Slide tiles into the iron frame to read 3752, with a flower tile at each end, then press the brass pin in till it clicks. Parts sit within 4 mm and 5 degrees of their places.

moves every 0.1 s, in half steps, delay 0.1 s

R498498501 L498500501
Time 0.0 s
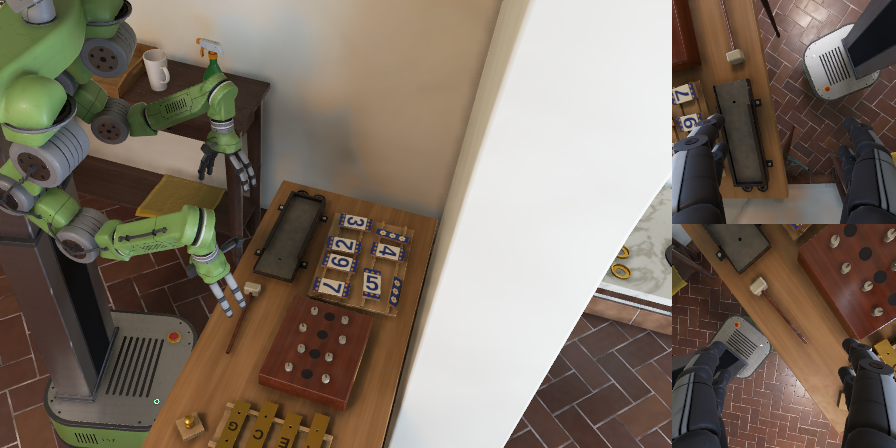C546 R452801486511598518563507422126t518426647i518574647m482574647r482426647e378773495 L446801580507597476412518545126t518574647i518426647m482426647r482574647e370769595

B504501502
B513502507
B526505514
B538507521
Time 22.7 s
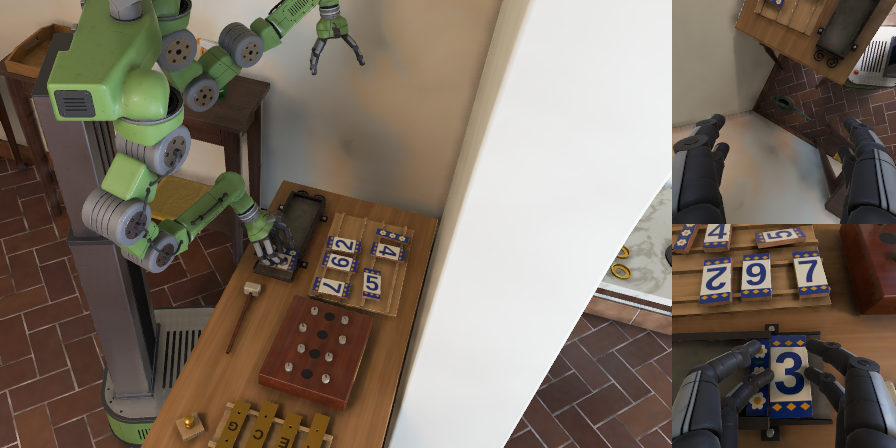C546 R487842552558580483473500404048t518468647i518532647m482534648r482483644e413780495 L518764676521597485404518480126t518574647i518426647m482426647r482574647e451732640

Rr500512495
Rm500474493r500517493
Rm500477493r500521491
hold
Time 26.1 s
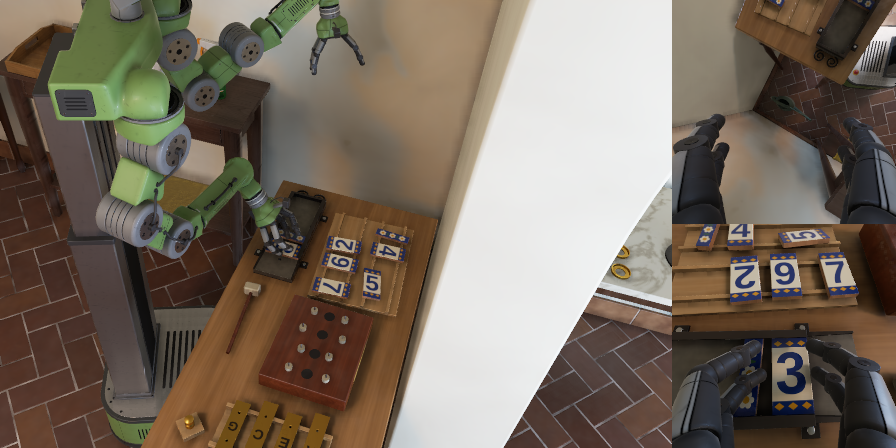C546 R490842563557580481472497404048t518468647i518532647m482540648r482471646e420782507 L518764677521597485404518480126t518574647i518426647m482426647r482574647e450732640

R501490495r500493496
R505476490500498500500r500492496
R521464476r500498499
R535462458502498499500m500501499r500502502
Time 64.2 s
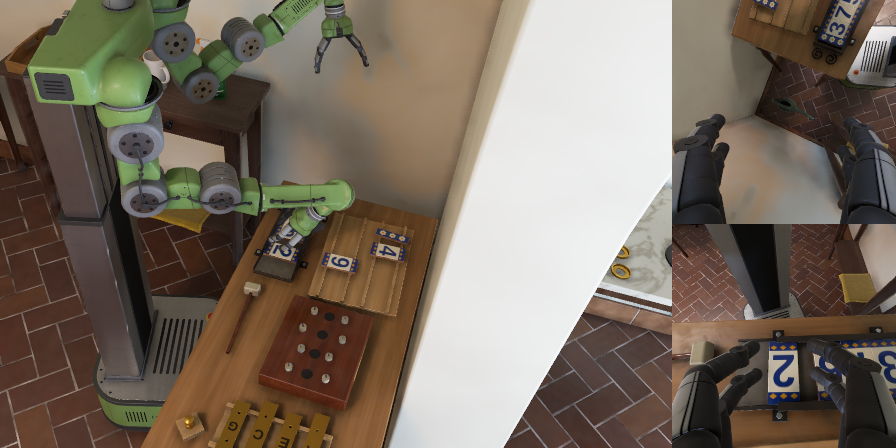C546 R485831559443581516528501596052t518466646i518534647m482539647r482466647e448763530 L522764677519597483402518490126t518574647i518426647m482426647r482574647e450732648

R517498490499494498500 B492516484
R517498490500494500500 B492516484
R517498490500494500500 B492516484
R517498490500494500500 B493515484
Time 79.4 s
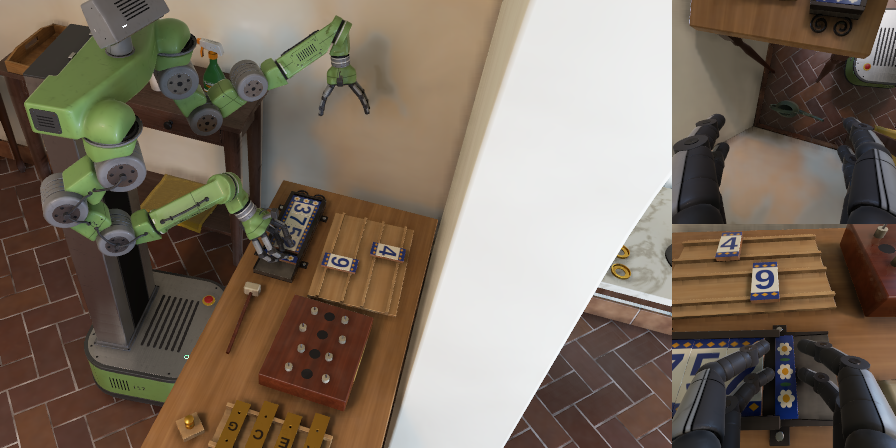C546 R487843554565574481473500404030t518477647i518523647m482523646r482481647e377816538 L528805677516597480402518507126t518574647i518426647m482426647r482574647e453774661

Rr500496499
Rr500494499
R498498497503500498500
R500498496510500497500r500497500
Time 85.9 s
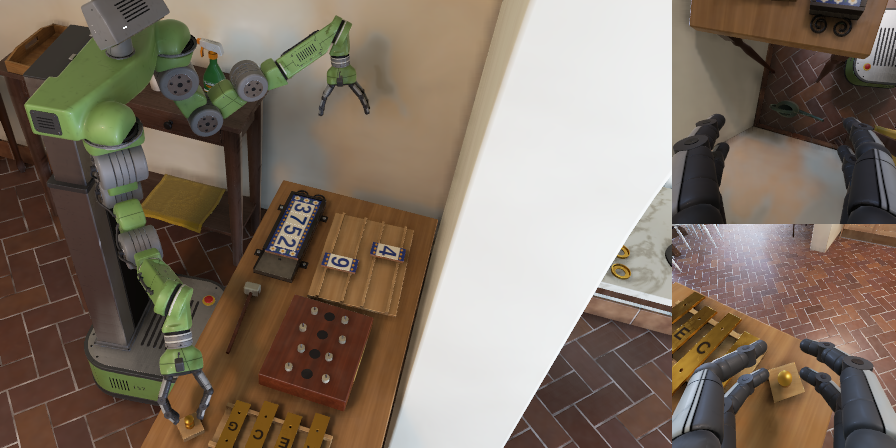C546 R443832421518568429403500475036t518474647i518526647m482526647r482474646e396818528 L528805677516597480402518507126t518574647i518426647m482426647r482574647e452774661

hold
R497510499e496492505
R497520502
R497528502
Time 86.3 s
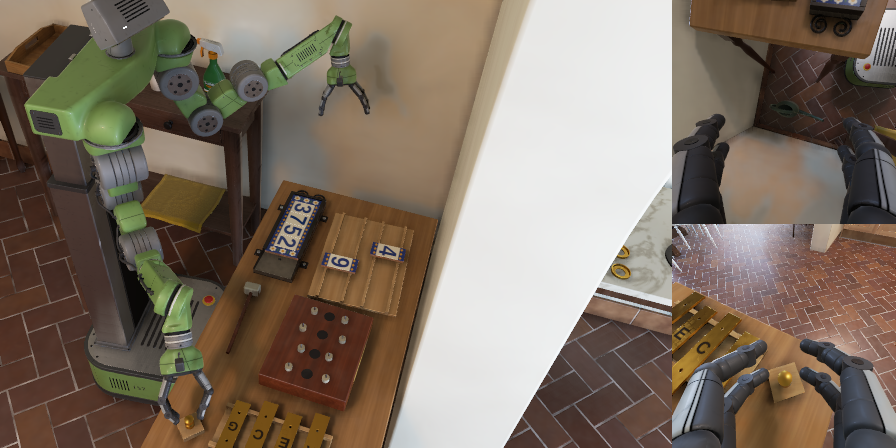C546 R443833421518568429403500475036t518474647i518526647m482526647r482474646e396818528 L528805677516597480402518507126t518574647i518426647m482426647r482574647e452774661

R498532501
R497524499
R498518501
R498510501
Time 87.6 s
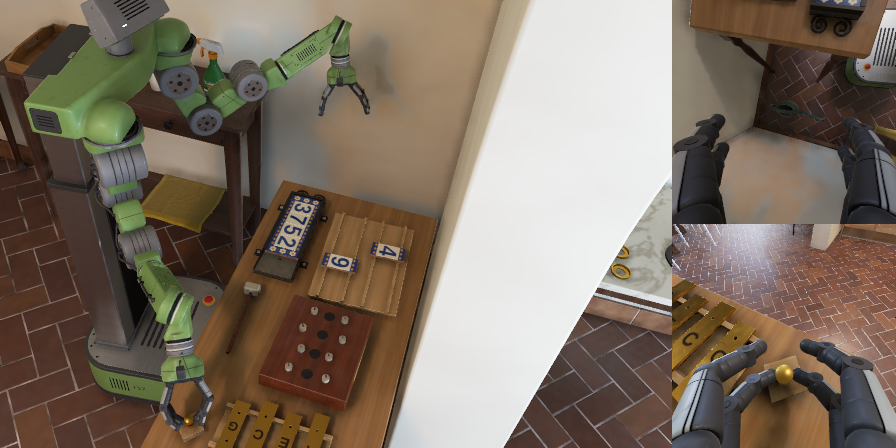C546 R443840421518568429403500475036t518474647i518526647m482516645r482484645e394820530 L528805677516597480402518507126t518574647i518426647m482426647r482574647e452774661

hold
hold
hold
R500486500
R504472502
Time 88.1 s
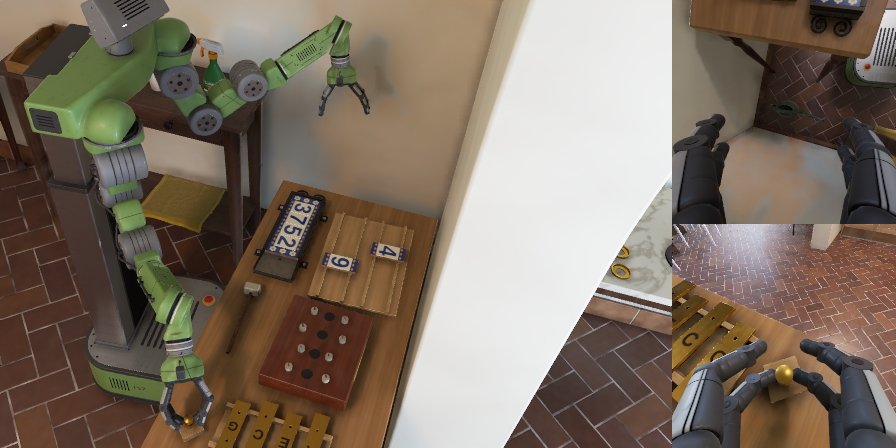C546 R442840421518568429403500475036t518474647i518526647m482516645r482484644e394820530 L528805677516597480402518507126t518574647i518426647m482426647r482574647e452774661

R521460511503496501500
R541454522505490501500
R564446534507486500500
R576438541508484502500
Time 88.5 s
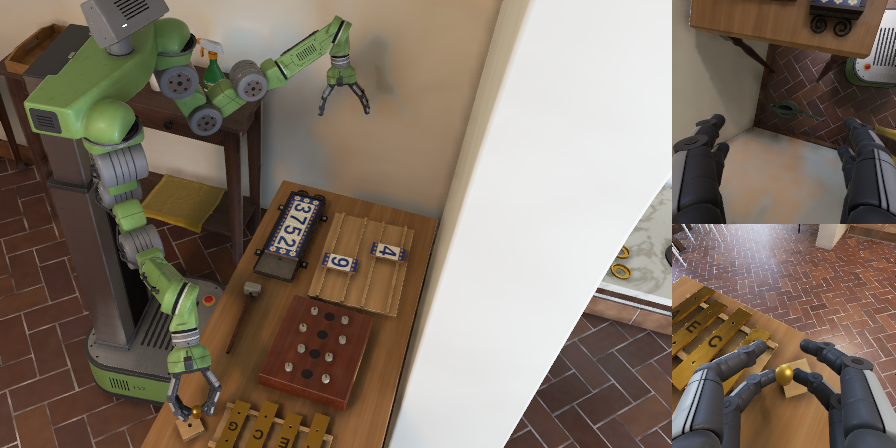C546 R449832424521569431404500471036t518474647i518526647m482516645r482484644e396817528 L528805677516597480402518507126t518574647i518426647m482426647r482574647e452774661

R579434546508482502500
R578434549507480503500
R580444555507480503500
R581454561507480503500
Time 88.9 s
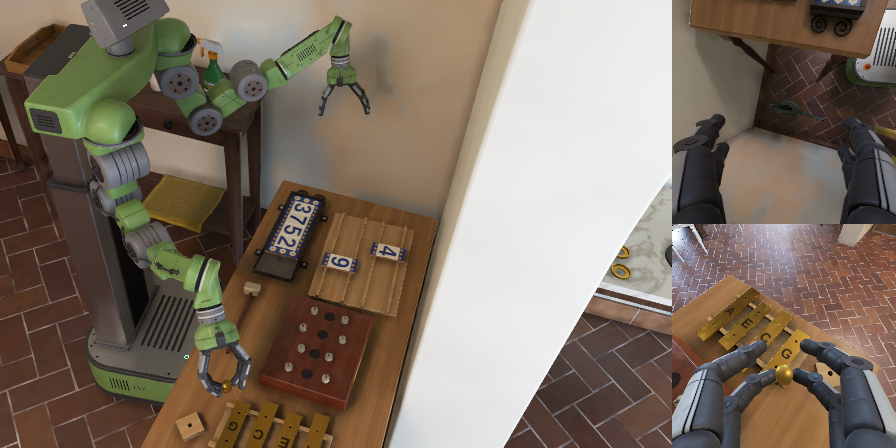C546 R466819434528573438409500459036t518474647i518526647m482516645r482484644e403811524 L528805677516597480402518507126t518574647i518426647m482426647r482574647e452774661

R581470568505480501500
R579482574505480501500
R574492581505480501500
R570496586505480501500
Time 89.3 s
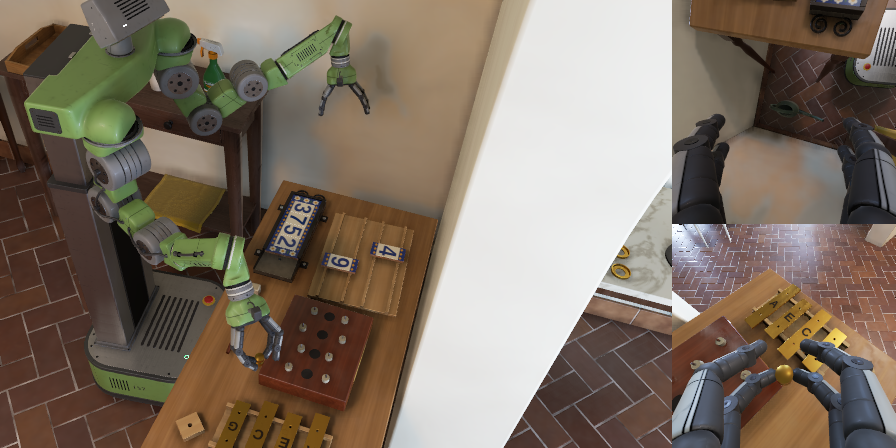C546 R483814449534576445415500447036t518474647i518526647m482516645r482484644e409806524 L528805677516597480402518507126t518574647i518426647m482426647r482574647e452774661

R562498591503478501500
R555498595503478501500
R545498602502476499500
R535498605502476499500
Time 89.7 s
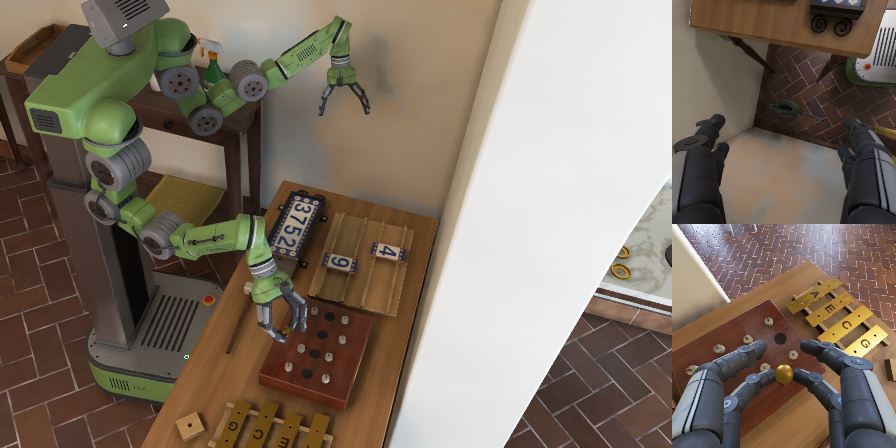C546 R496813468541577452424500435036t518474647i518526647m482516645r482484644e412805528 L528805677516597480402518507126t518574647i518426647m482426647r482574647e452774661

R524500609502478499500
R515498610500478500500
R504500612499478498500
R494500611501478497500
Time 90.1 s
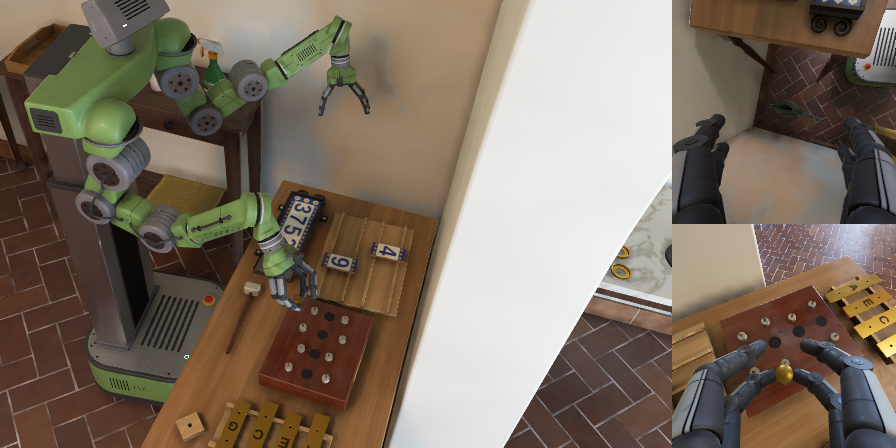C546 R502813491549577459436500423036t518474647i518526647m482516645r482484644e409807535 L528805677516597480402518507126t518574647i518426647m482426647r482574647e452774661

R483500611500478496500
R474502609498480497500
R468510606498480497500
R464520603500480496500
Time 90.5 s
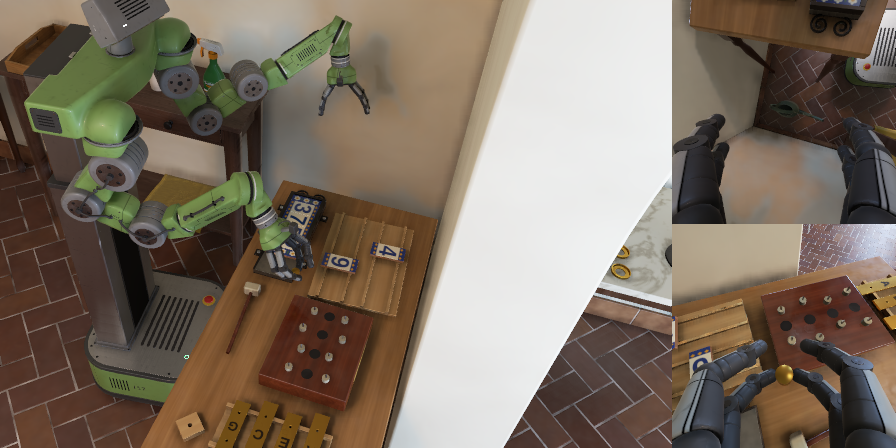C546 R498814515556575465448500415036t518474647i518526647m482516645r482484644e401810541 L528805677516597480402518507126t518574647i518426647m482426647r482574647e452774661

R458536597500480496500
R455546592499480494500
R450552588499482494500
R448554585499482494500
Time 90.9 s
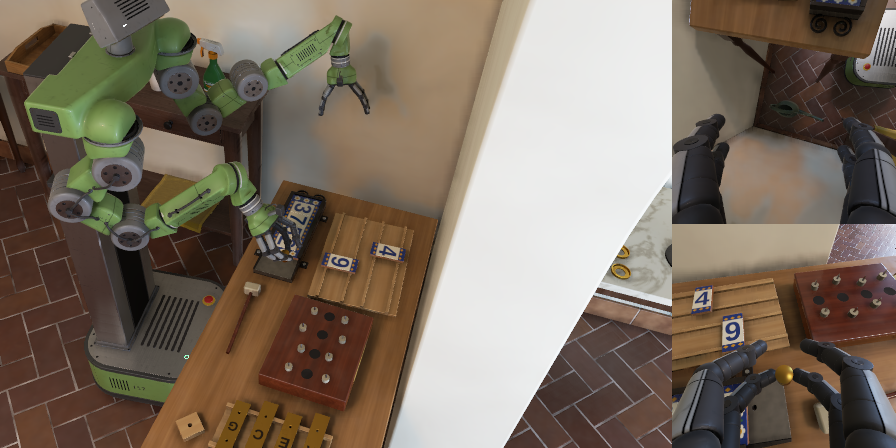C546 R490821536564572473460500408036t518474647i518526647m482516645r482484644e387815542 L528805677516597480402517507126t518574647i518426647m482426647r482574647e452774661

R452550575499484494500
R457544565499486494500
R468532547500490496500
R478520530501492497500
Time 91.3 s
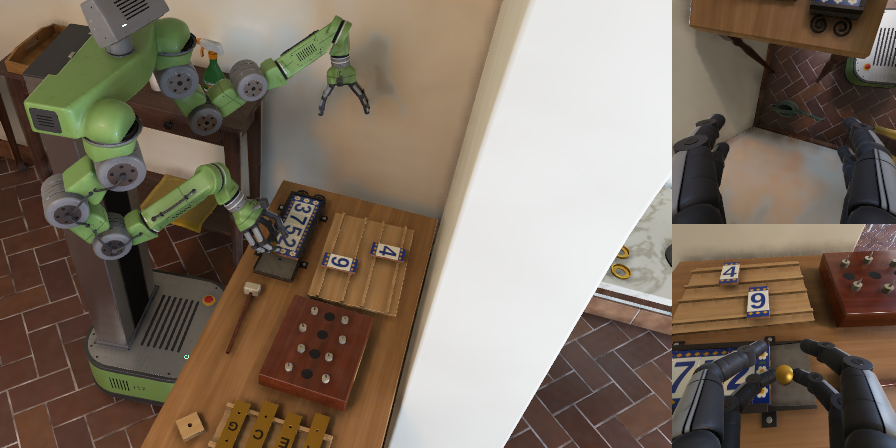C546 R481831551570568478470500404036t518474647i518526647m482516645r482484644e374819536 L528805677516597480402518507126t518574647i518426647m482426647r482574647e452774661

R489508513
hold
hold
hold
R507500496
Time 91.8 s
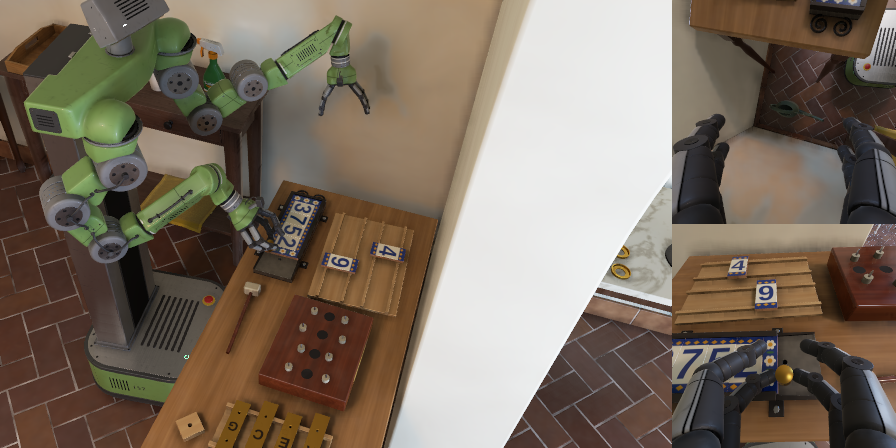C546 R480833554571568480473500404036t518474647i518526647m482516645r482484644e372819534 L528805677516597480402518507126t518574647i518426647m482426647r482574647e452774661

R518504491
R529508490
R531510489
R521510492
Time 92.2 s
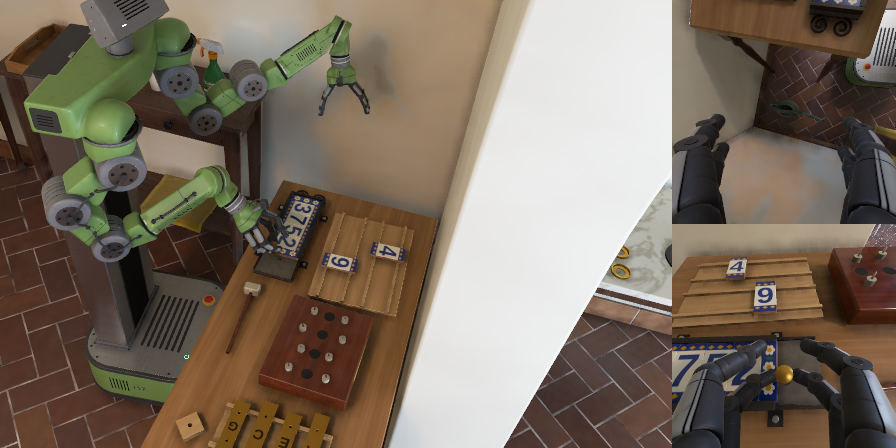C546 R483834553571568480473500404036t518474647i518526647m482516645r482484644e374820536 L528805677516597480402518507126t518574647i518426647m482426647r482574647e452774661

R509512495
R502512499
R499514498
R497514499
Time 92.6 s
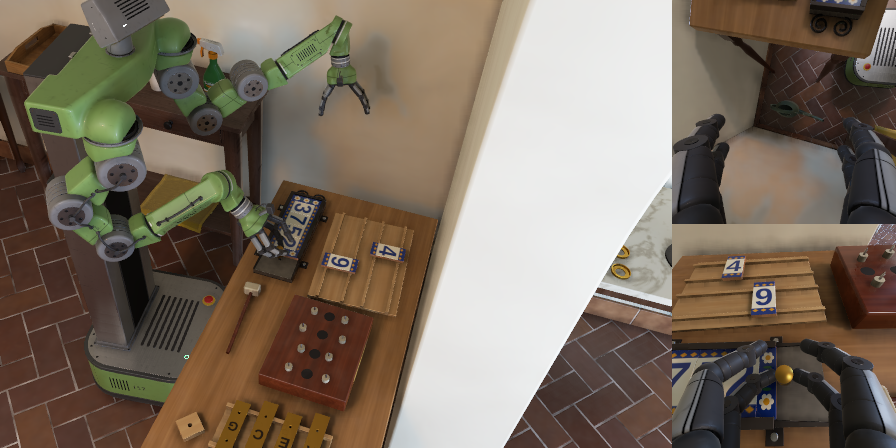C546 R487836552571568480473501404036t518474647i518526647m482516645r482484644e375821537 L528805677516597480402518507126t518574647i518426647m482426647r482574647e452774661

R497514499
R497508499
hold
Re509518504
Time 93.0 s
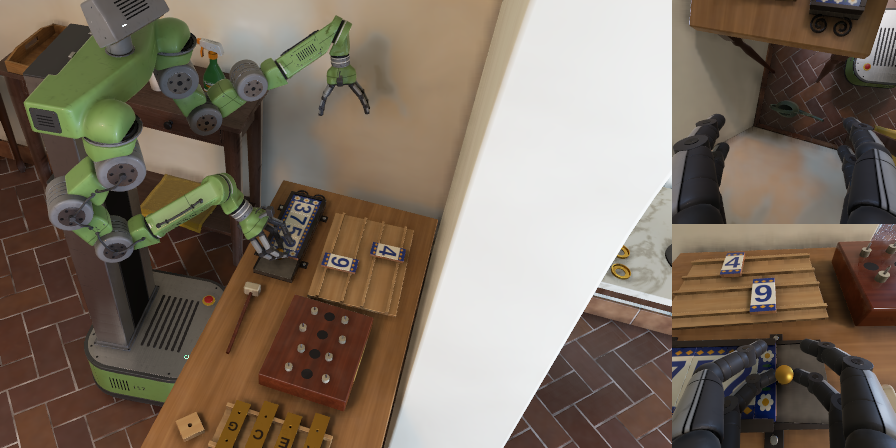C546 R487839552571568480473501404036t518474647i518526647m482516644r482485644e375822537 L528805677516597480402518507126t518574647i518426647m482426647r482574647e452774661

hold
hold
R498510497
R497516499
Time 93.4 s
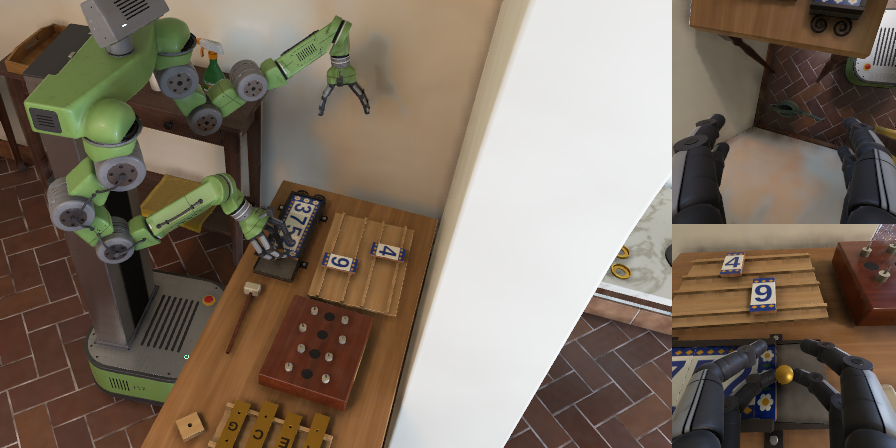C546 R487839552571568480473501404036t518474647i518526647m482516644r482485644e375823537 L528805677516597480402518507126t518574647i518426647m482426647r482574647e452774661

R497514499
hold
R498510497
hold
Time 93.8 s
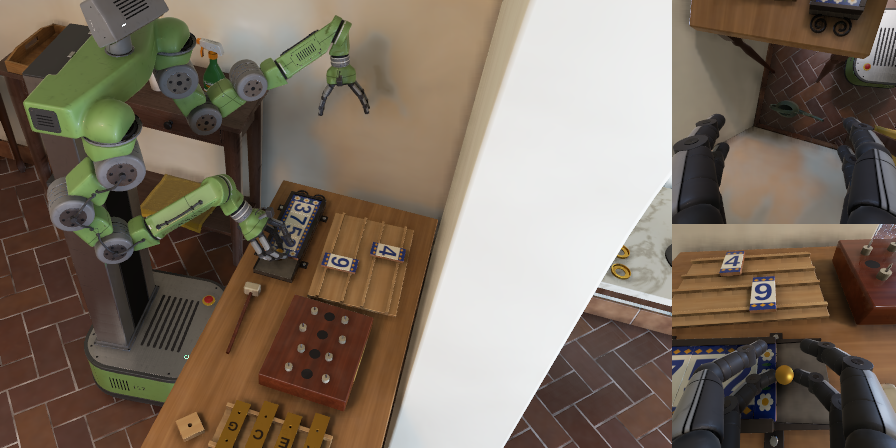C546 R487840552571568480473501404036t518474647i518526647m482516644r482485644e375823537 L527805677516597480402518507126t518574647i518426647m482426647r482574647e452774661

Rm500502499r500497499
Rm500511499r500489499
Rm500510498r500490498
Rm500512499r500488499
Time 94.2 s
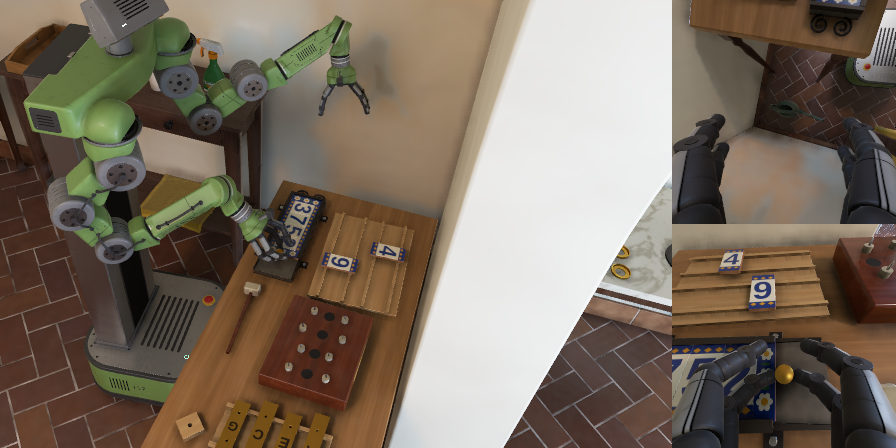C546 R486841552570568480473500404036t518474647i518526647m482518643r482482643e375823537 L528805677516597480402518507126t518574647i518426647m482426647r482574647e453774661

R497498499m500505502r500495502
Rm500500504r500500504
Rm500497503r500503503
Rm500496502r500503502
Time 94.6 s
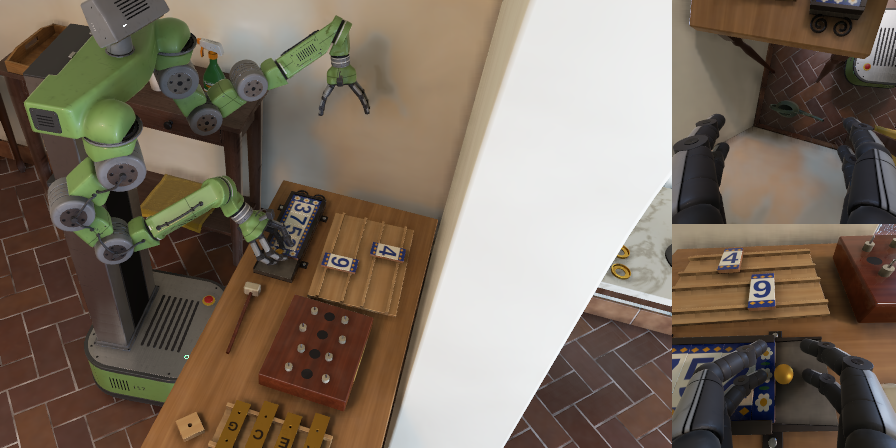C546 R487841552571568480473500404036t518474647i518526647m482528644r482472644e375824537 L528805677516597480402518507126t518574647i518426647m482426647r482574647e452774661

Rr500502501
hold
hold
R497490499r500501501
R497480499
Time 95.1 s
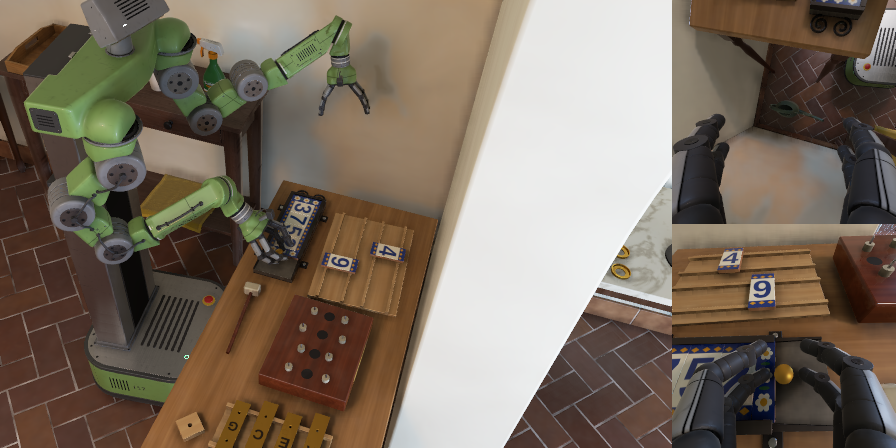C546 R487841552571568480473500404036t518474647i518526647m482524646r482475646e375823537 L528805677516597480402518507126t518574647i518426647m482426647r482574647e452774661

R497466499
R499460498
R499468498
R499480498
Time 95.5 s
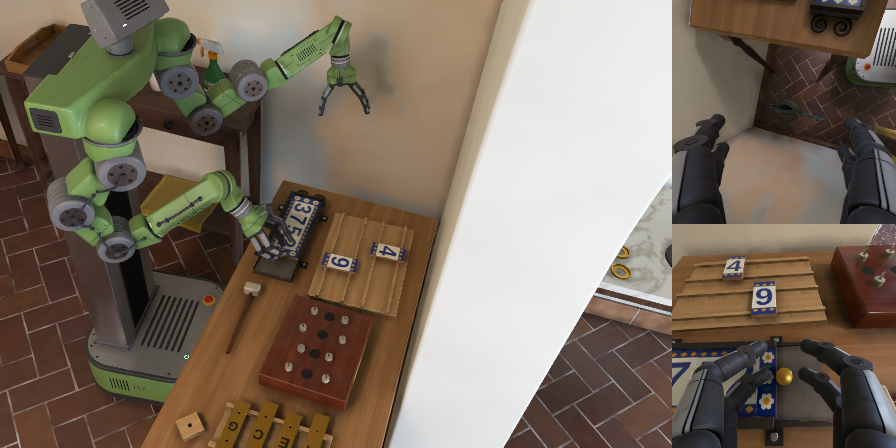C546 R486835552571568480473501404036t518474647i518526647m482524646r482476647e376822537 L528805677516597480402518507126t518574647i518426647m482426647r482574647e452774661

R497490499
hold
hold
hold
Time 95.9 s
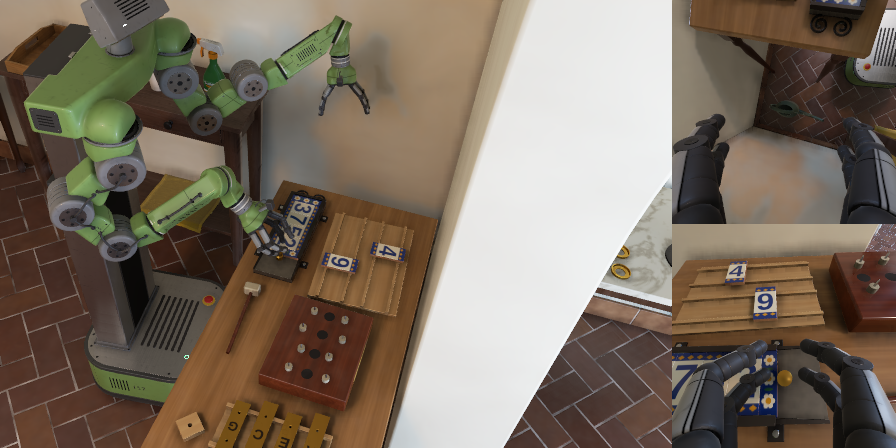C546 R486833552571568480473500404036t518474647i518526647m482524646r482476647e377822538 L528805677516597480402518507126t518574647i518426647m482426647r482574647e452774661

hold
R499498498m500490500r500508499
Rm500480493r500520493
Rm500480493r500520493
Rm500481491r500519491
Rm500482490r500518490
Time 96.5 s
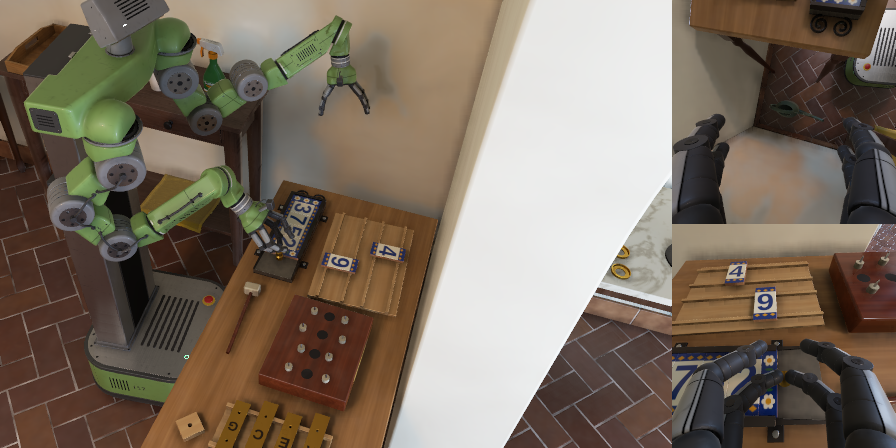C546 R487832552571568480473500404036t518474647i518526647m482507641r482493642e377822538 L528805677516597480402518507126t518574647i518426647m482426647r482574647e452774661

Rm500483489r500518489
Rm500483489
hold
Rm500483489r500517489
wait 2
R501508497
R501516495
R501518495
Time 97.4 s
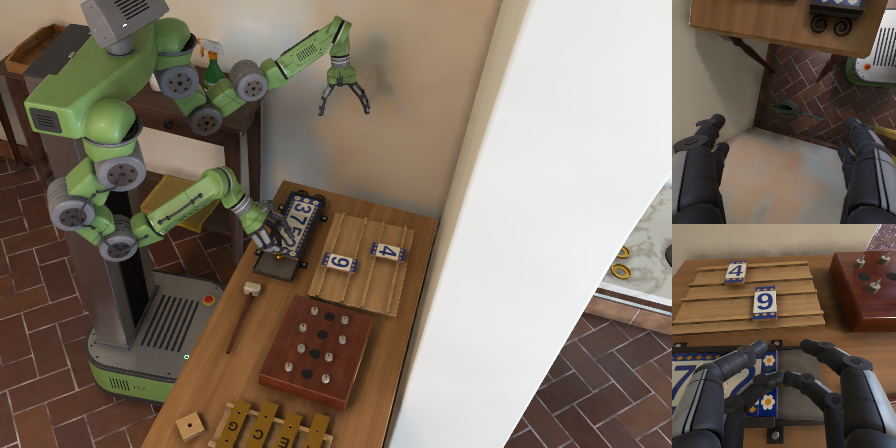C546 R487834552571568480473500404036t518474647i518526647m482504639r482494640e377822538 L528805677516597480402518507126t518574647i518426647m482426647r482574647e452774661

R499516498
R500516500
R502520499r500517489
R501528497m500483489r500517489
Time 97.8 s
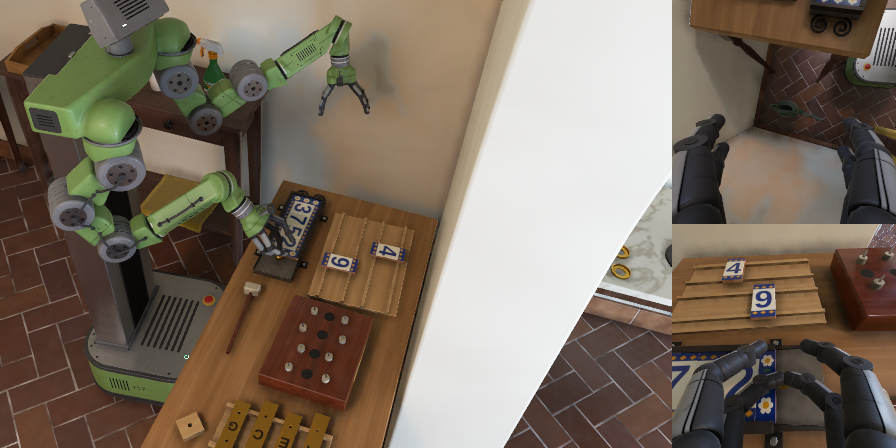C546 R488836551571567480473501404036t518474647i518526647m482505639r482495639e376823538 L527805677516597480402518507126t518574647i518426647m482426647r482574647e452774661

R499532498m500483489
R496534498m500483489r500517489
R495538499m500483489r500517489
R495538499r500517489
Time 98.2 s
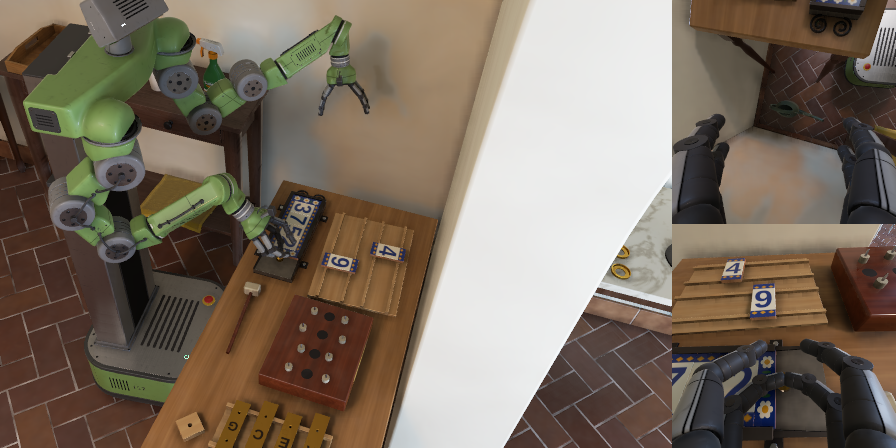C546 R488837551572567480473501404036t518474647i518526647m482505637r482495637e376823538 L527805677516597480402518507126t518574647i518426647m482426647r482574647e453774661

Rm500483489
R492530498m500483489
R492522498
R492518498
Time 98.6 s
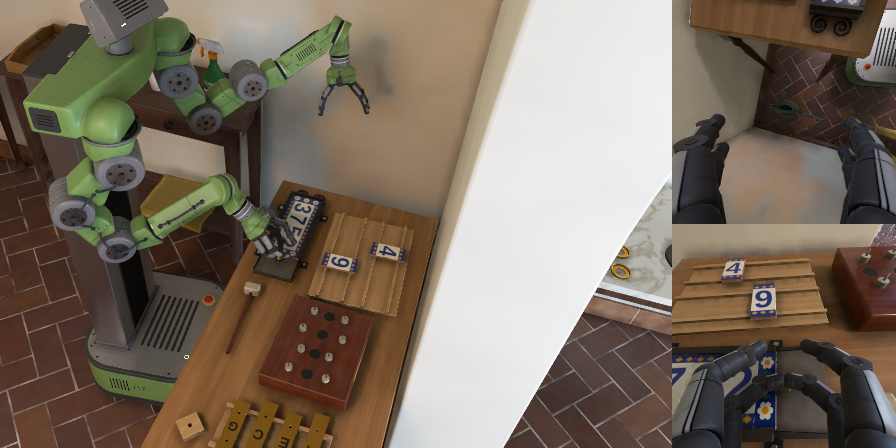C546 R489838551572567480473501404036t518474647i518526647m482505636r482495636e376823538 L528805678516597480402518507126t518574647i518426647m482426647r482574647e453774661

R492512498
hold
hold
hold
R493502500t500499500i500501500m500509507r500492506
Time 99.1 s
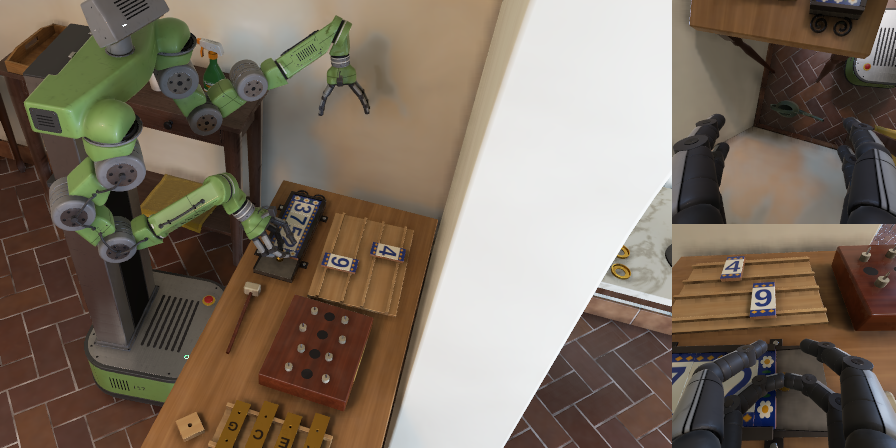C546 R488838551571567480473501404036t518474647i518526647m482505636r482495636e377823538 L528805678516597480402518507126t518574647i518426647m482426647r482574647e452774661

R495488499t500493500i500507500m500529511r500471511
R495464499500500500500m500529510r500471510
R495442499m500527506r500473506e517492506
R482428497m500510501r500490501e511488503
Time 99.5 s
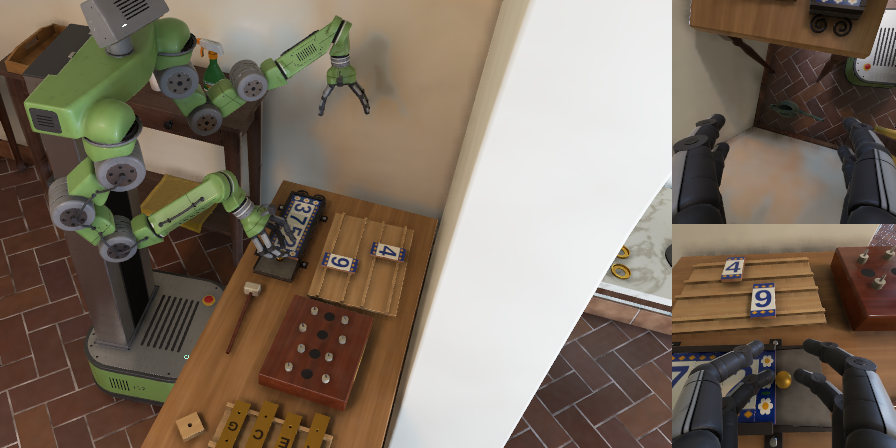C546 R488835551571568480473501404045t518469647i518530647m482525645r482475646e377822538 L528805677516597480402518507126t518574647i518426647m482426647r482574647e452774661

R467428496m500502500r500498500e500486500
R453434496e491486493
R448438494e491492493
R452448494m500498500r500502500e494496494
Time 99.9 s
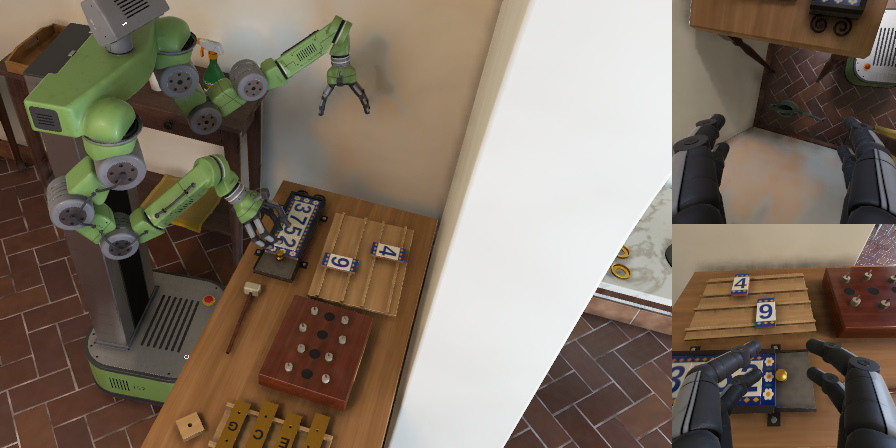C546 R482820551571568480473501404049t518467647i518533647m482535647r482465647e378820538 L528805678516597480402518507126t518574647i518426647m482426647r482574647e452773661

R462458495m500499500r500501500e501498497
R475470497e503500498
R485482498e503500498
R492492498e502500499
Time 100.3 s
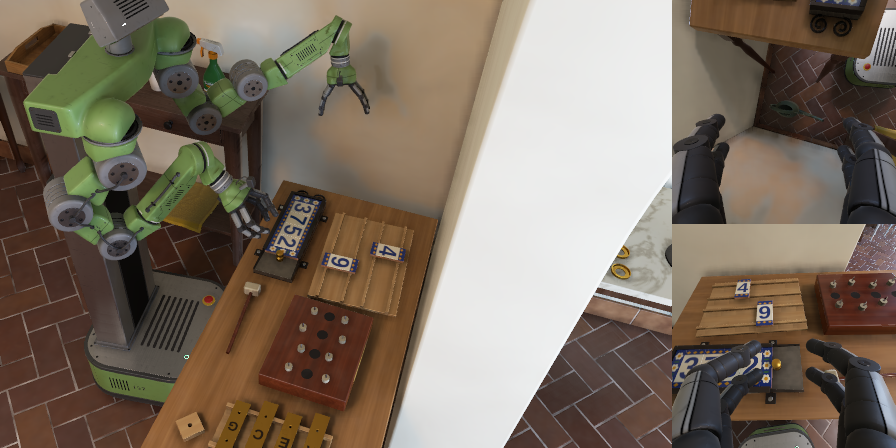C546 R474811550571568481473501404049t518467647i518533647m482533647r482467647e377819537 L528805677516597480402518507126t518574647i518426647m482426647r482574647e452774661

Re502500499
hold
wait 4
R497498499499500498500
hold
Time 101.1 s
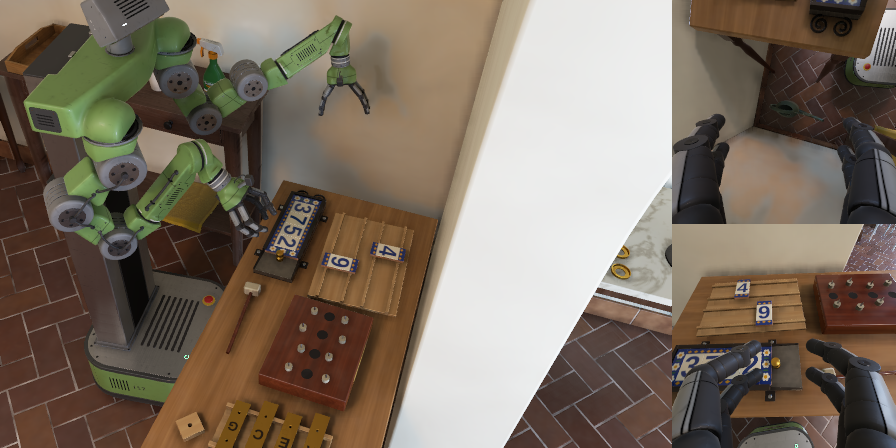C546 R473810550571568480473501404049t518467647i518533647m482533647r482467647e377819537 L528805677516597480402518507126t518574647i518426647m482426647r482574647e452774661

R497500499
hold
hold
hold
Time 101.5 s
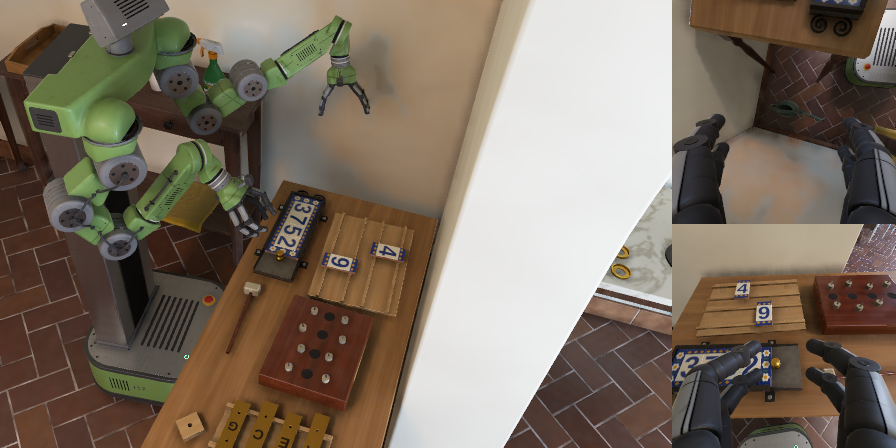C546 R473810550571567480473500404049t518467647i518533647m482533647r482467647e377819537 L528805677516597480402518507126t518574647i518426647m482426647r482574647e452774661

hold
hold
hold
hold
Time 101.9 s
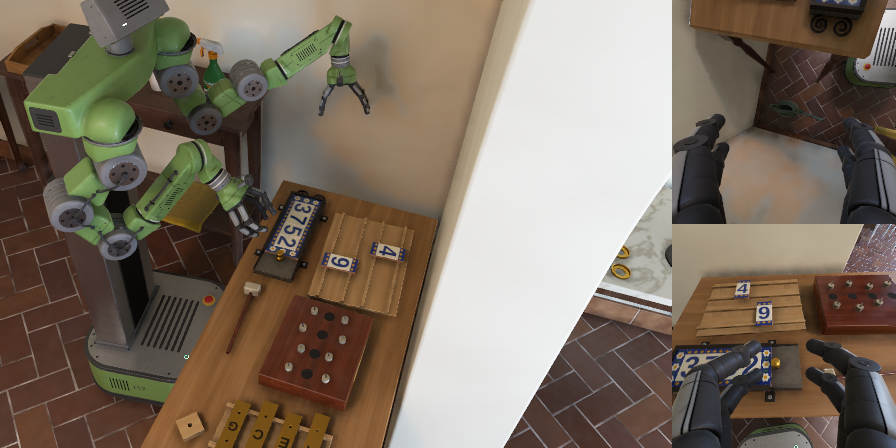C546 R473810550571567480473500404049t518467647i518533647m482533647r482467647e377819537 L528805677516597480402518507126t518574647i518426647m482426647r482574647e452774661

done
